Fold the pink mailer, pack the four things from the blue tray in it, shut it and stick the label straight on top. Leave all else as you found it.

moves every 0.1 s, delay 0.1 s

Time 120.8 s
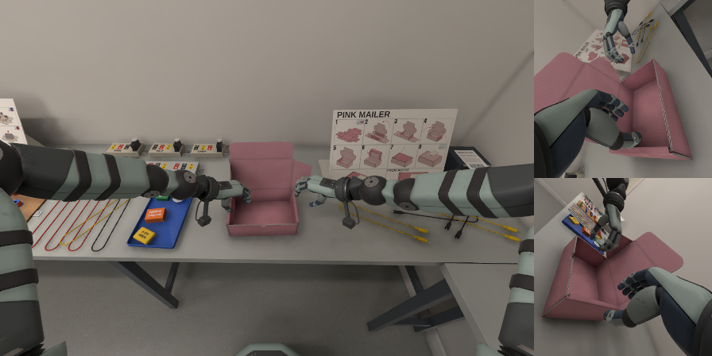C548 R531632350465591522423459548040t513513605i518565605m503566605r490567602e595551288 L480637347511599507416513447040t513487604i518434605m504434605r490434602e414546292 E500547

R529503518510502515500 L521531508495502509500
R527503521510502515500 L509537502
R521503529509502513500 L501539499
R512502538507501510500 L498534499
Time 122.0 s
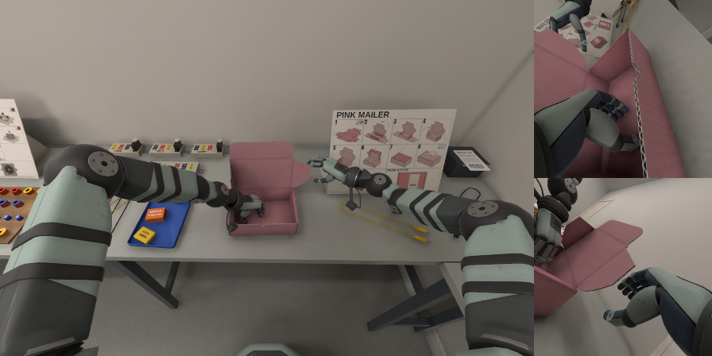C548 R539633376441571539441429539040t513513605i518566605m503566605r490566602e595583295 L488660351500600501414501449042t512490604i517436605m503435605r490434602e433561306 E500547

R498500501 Lt500493501m500499501
R498500502 Li500496501
R498500502 Lt500492500
Li501495500
hold
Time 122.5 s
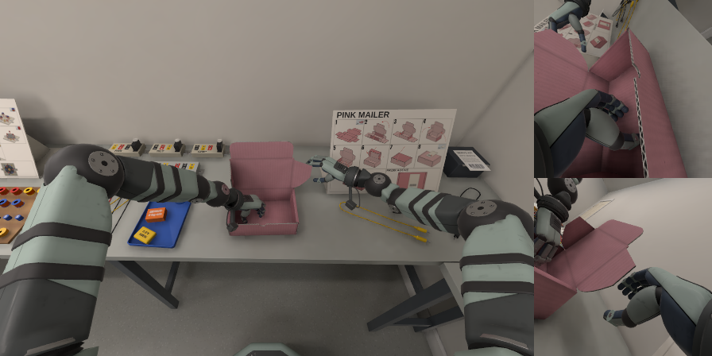C548 R538633376441571539441429539040t513513605i518566605m503566605r490566602e594583296 L489660351500600501414500449042t512489605i517436605m503434605r490434602e434561306 E500547

Lt500491499
R499501497
R498502484 Lt500494499i500499500
R495502471500501500500 Lt500491499i500503500m500502500
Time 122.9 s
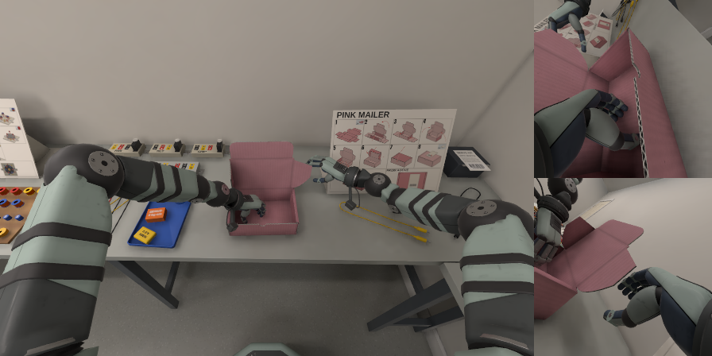C548 R538634376441571539441429539040t513513605i518566605m503566605r490566602e595583295 L488660351500600501414500449043t513490605i518433605m503434605r490434602e434561306 E500547

R489502467500503500500 Lt501487499i499506500m500503500
R482501470500504500500e511487491 Lt501483498i499508499m500504499
R472500478500507500500 Lt501483498
R465499487500509499500 Lt501484499m500501500
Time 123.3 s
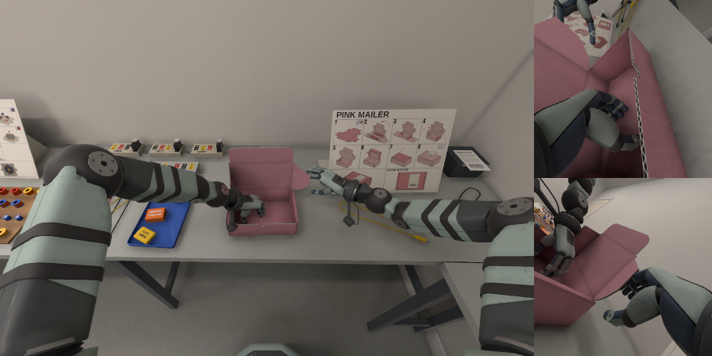C548 R534634363443570542443429542040t513513605i517565605m503566605r490566602e600576291 L488660351500600501414501449043t512491604i518434605m503437605r490434602e433561306 E500547

R461500495499508499500i501502500 Lt501486499i500504500
R461500502499506499500i501503500 Lt501489499i500502500m500498500
R466501508500504499500i502504500 Lt501491500i500500501
R472502512i501502500 Lt500493500i500499501m500498501
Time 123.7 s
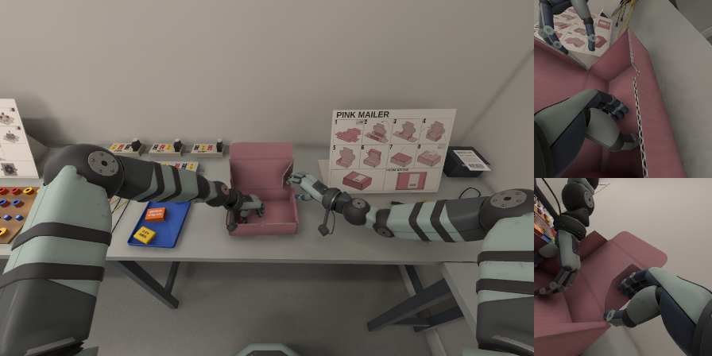C548 R519634360449571548449429549039t513513605i517565605m503564605r490566602e596574295 L488660351500600500414500449039t512489604i517438604m503438604r490434602e434561306 E500547

R479502516500500500500i500500501m501502500 Lt500494500
R484502518i499499500m500501500 Lt500495500i500498500
R491502512r500503500 Li500497500m500499500
Rr499505501 Lt500496500
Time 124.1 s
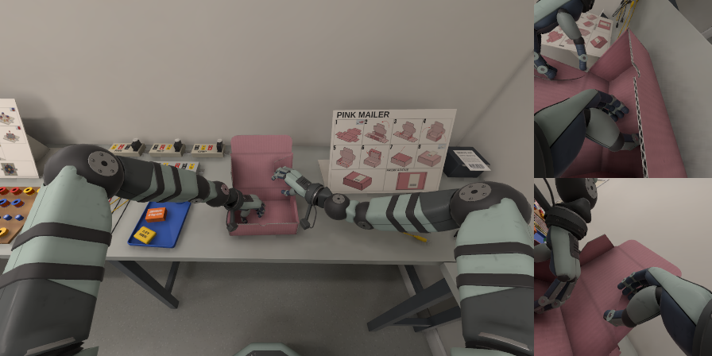C548 R510634366449571550449429549041t513513605i518566606m504566605r490563601e588576300 L488660351500600501414500449039t513489604i517438605m503436605r490434602e434561306 E500547

hold
Rr499506501
Rr499506501
Rr499507501
Lt500495501
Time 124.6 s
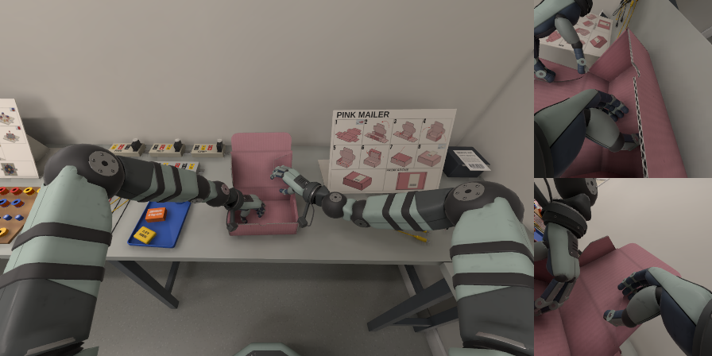C548 R510634367450571550449429549040t513513605i517565605m503566605r490564602e587576300 L488660351500600501414500449040t513489604i517438604m503436605r490434602e434561306 E500547

hold
Rr499507501
Lt500495500
Rr500508501
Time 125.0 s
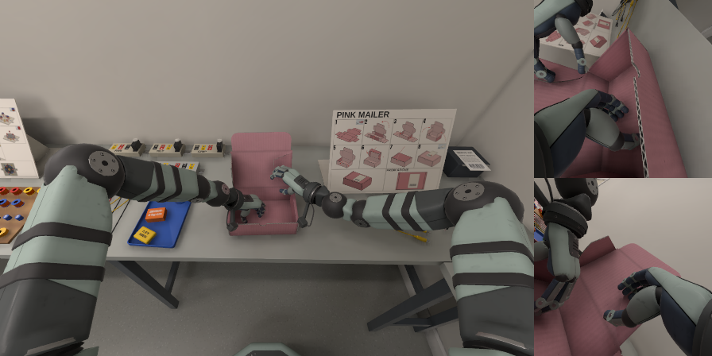C548 R509635367450571549449429549040t513513605i517565605m503566605r489565602e587576300 L488660351499600500414500449040t513489604i517438605m503436605r490434602e434561306 E500547

hold
hold
hold
Rr499506501
hold
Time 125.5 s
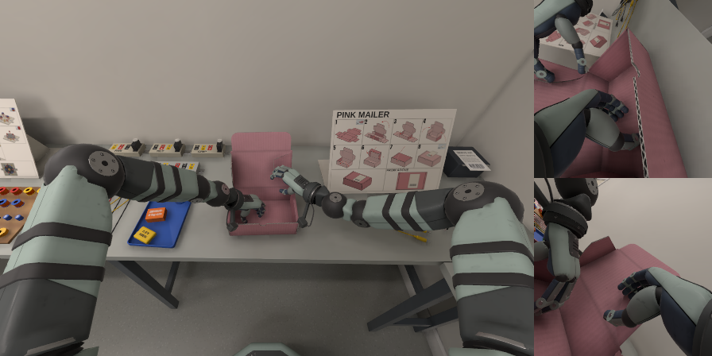C548 R509635367450571549449429549040t513513605i517565605m503566605r490567602e587576300 L488660351500600501414500449040t513489604i517437605m503436605r490434602e434561306 E500547

hold
hold
hold
Rr499505501
Rr499504500
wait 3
Li500499501
R503499499r499504501
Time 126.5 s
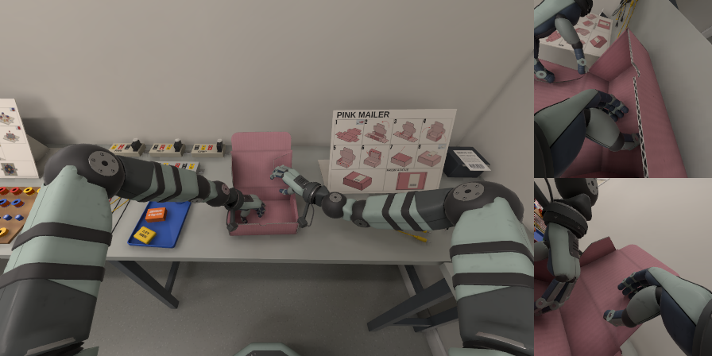C548 R509635367449571549449429549040t513513605i517565605m503566605r489567602e587576300 L488660351500600501414500449040t513489604i517437605m503436605r490434602e434561306 E500547

R517498490
R532498482r499503501
R541499485r500501500e532496479 Li500498500
R543499493500499500500r500499500 Lt500496500
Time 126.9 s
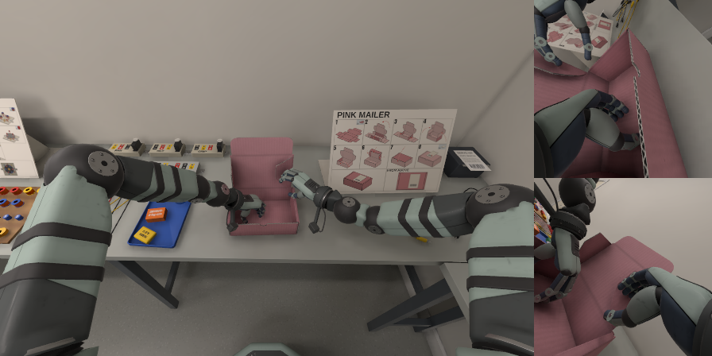C548 R519634361450571550449429549040t513513605i517565605m503566605r489570603e593574297 L489660351500600501414500449040t513489604i517438605m503436605r490434602e434561306 E500547

R539501503500494500500r501497499
R531501508500491501500r501497499
R517502506r500497499 Lt500494500
Lt500493500i500499500
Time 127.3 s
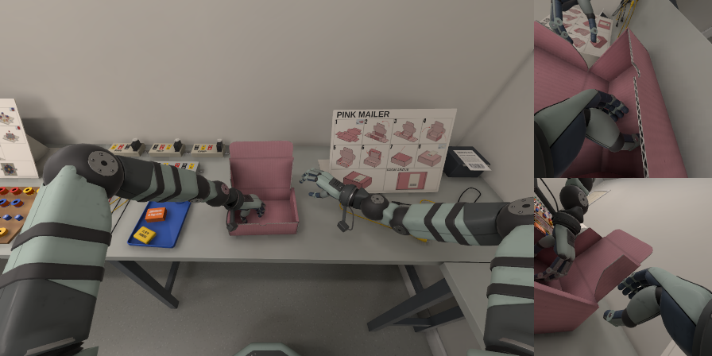C548 R534634362445570545446429545040t513513605i517565605m503566605r490567602e601574290 L488660351500600501414500449040t513490604i517438605m503436605r490434602e433561305 E500547

R499500501r500499500
hold
Lt500492500
R501498499499500498500 L497510497i500500501
R507492491495501494500 L498499496500499499500t500491500
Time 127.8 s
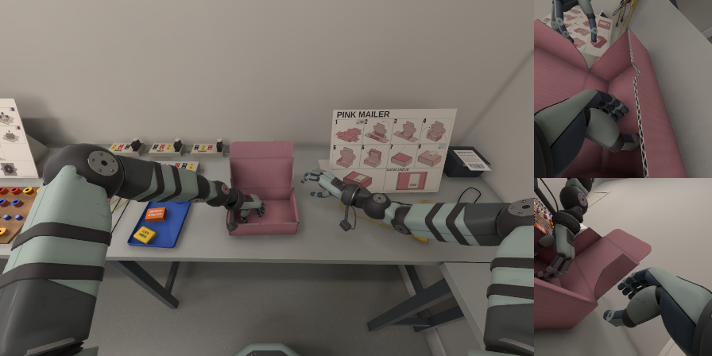C548 R534634362445570545446429545040t513513605i517565605m503566605r490566602e602575290 L488660351500600501414500449040t513489604i517438604m503436605r490434602e434561305 E500547

R514485483491503490500 L499484495500498499500t500492500
R517481478489504487500 L500466491500497499500t500497500
R518481476489505487500 L499455485501495500500t500505500i500497500m500499500e488466486
R520483480490505489500 L495457483501494500500
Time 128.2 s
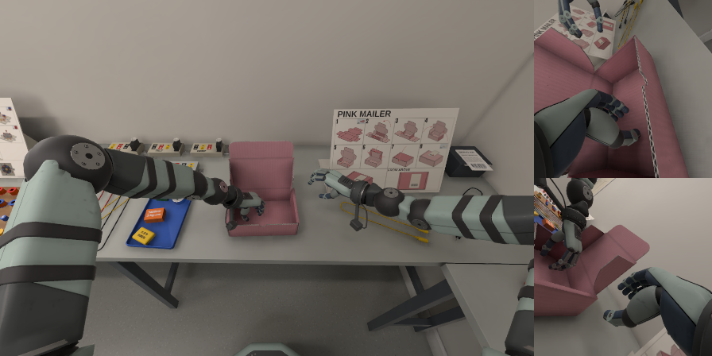C548 R540629355457582538439442555040t513513605i517565605m503566605r490566602e606560280 L488653348500600500416500446033t513482604i517437605m503435605r490434602e432554301 E500547

R513491490494503493500 L495475490
hold
hold
hold
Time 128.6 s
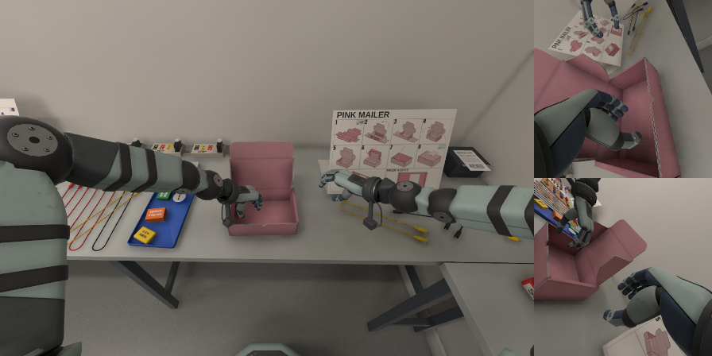C548 R546625351468589532437455563040t513513605i517565605m503566605r490566602e608551276 L487642345500600501419500442040t513487604i517434605m503434605r490434602e428545298 E500547

hold
R499498497
R503497496499501499500 L495497497500499500500
R511494493495503496500 L484493494500497500500
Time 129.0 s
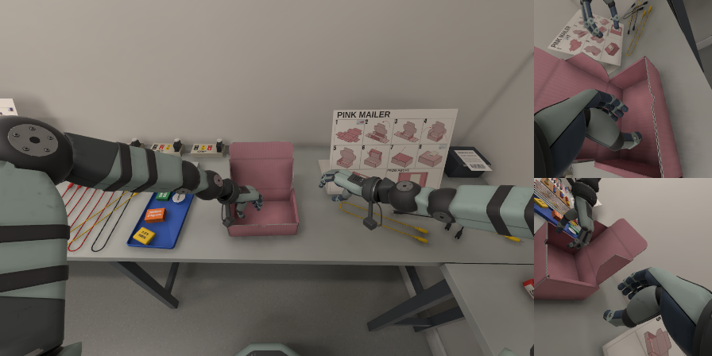C548 R546626350468589532437455563040t513513605i517565605m503566605r490566602e608551275 L487642344500600500419500442040t513487604i517434605m503434605r490434602e428545297 E500547

R517491490493504493500 L474489491500495500500
R519490488492504492500 L471487489500494500500
R522490487491505491500 L467488489500494500500
R527490488490506490500 L459492490500493500500
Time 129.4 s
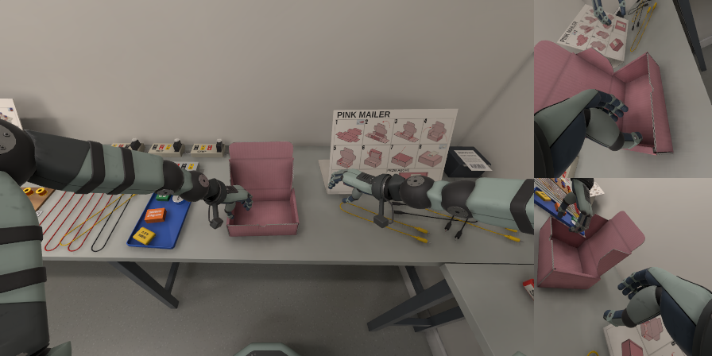C548 R553623346477594524437466570040t513513605i517565605m503566605r490566602e608544269 L478638341500600500423500437040t513487604i517434605m503434605r490434602e421541292 E500547

R525491490491506491500 L452496492500491500500t500503500i500497500m500497500r500497500
R513495494 L450499495500489500500t500506500i500494500m500494500r500493500
L452500499500486500500t500509500i500491500m500491500r500490500
L457502504500483501500e479505485
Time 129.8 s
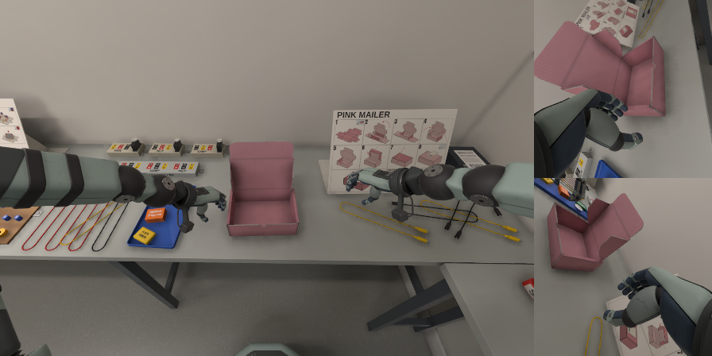C548 R563619342489598515440482578040t513513605i517565605m503566605r490566602e607536264 L459636338500600501432501427045t513489604i517432605m503432605r490431602e408539283 E500547

L461503507500483501500e484506490
L464503508500483500500
L466503509500482500500
L466503509500482500500
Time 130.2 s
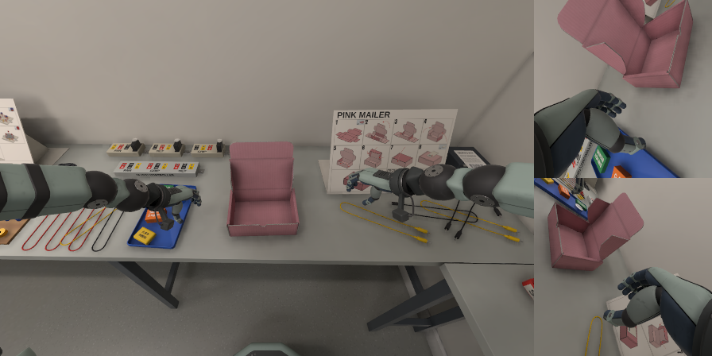C548 R563620342489598514440482578040t513513605i517565605m503566605r490566602e607537264 L441637341500600500453500412059t513496604i517425605m503425605r490424602e400541277 E500547

L465503509500483500500
L466503508500483500500
L466503509500483501500
L466503509500483501500
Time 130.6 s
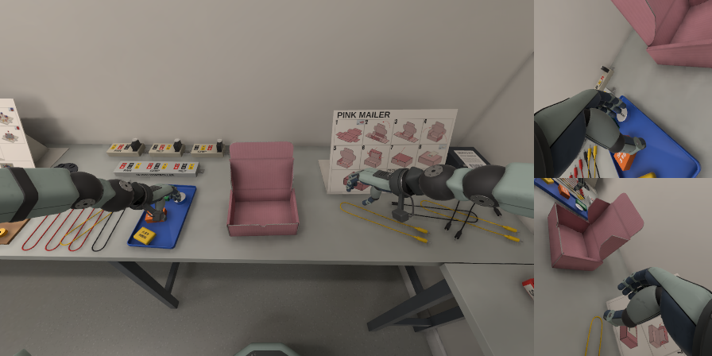C548 R563620342489598515440482578040t513513605i517565605m503566605r490566602e607537264 L426639345501600500478500402059t513496604i517425605m503425605r490424602e397542275 E500547

L466503508500482500500
L467503508501482500500
L471503507501485500500
L485501504
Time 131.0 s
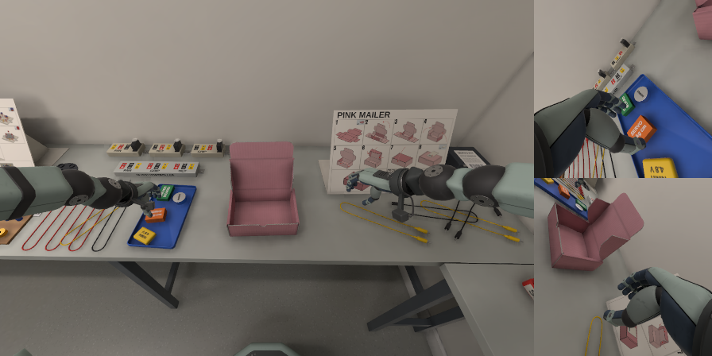C548 R563620342489598515440482578040t513513605i517565605m503566605r490566602e607537264 L411641350500600500505500400059t513496604i517425605m503425605r490424602e396544275 E500547

L496500500500498501500
hold
hold
L501499499
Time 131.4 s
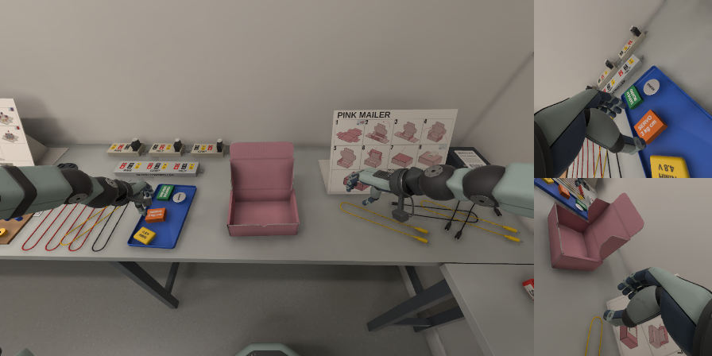C548 R563620342489598515440482578040t513513605i517565605m503566605r490566602e607537264 L407641351500600500512500401059t513496604i517425605m503425605r490424602e396545276 E500547

hold
R500499498 L500499499
hold
hold
hold
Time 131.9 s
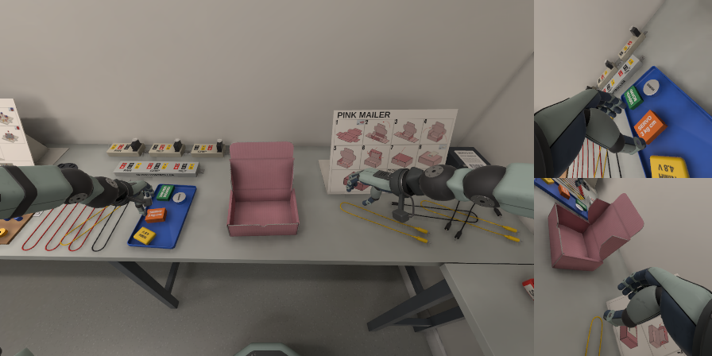C548 R563620342489598515440482578040t513513605i517565605m503566605r490566602e607536263 L407641351500600500512500401059t513496604i517425605m503425605r490424602e396545276 E500547

L501518500t500501500i500499500m500499500
L502536501e500525517
L501536501500499500500
L500526500
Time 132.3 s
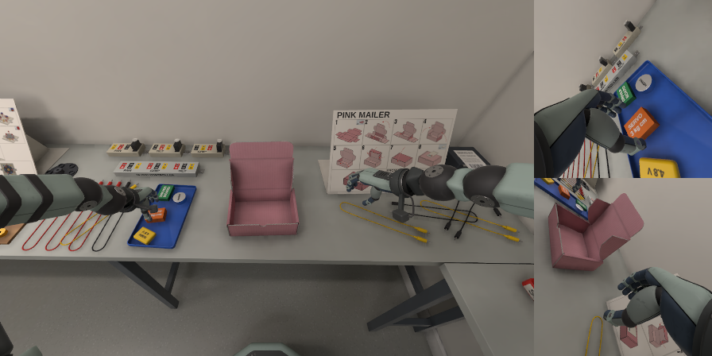C548 R563620342489598515440482578040t513513605i517565605m503566605r490566602e607536263 L408651351500600500512500401060t513497604i517424605m503424605r490424602e396550280 E500547

L501519499
L501515498
L500508498
hold
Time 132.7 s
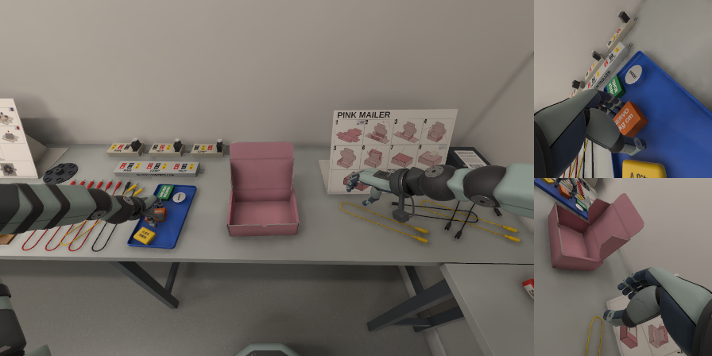C548 R563620342489598515440482578040t513513605i517565605m503566605r490566602e607536263 L408659351499600500513500401061t513497604i517424605m503424605r490424602e397556284 E500547

hold
Lt500496500i500502500m500502500r500501500
Lt500493500i500505500m500505500r500505500
Lt500490500i500508500m500509500r500508500
Lt500489500i500510500m500511500r500511500
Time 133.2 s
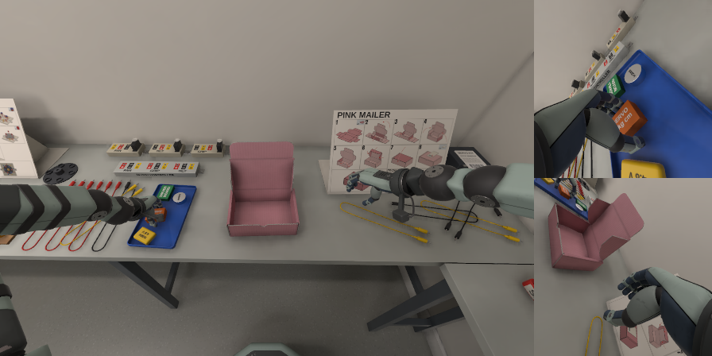C548 R563620342489598515440482578040t513513605i517565605m503566605r490566602e607536263 L408659351500600500513500401053t513493604i517427605m503427605r490427602e397556284 E500547

Lt500495500i500510500m500510500r500510500
Lt500497500i500505500m500505500r500505500
Lt500499500i501500500m500499500r500505500
Lt500494500i500501500m500499500r500503500
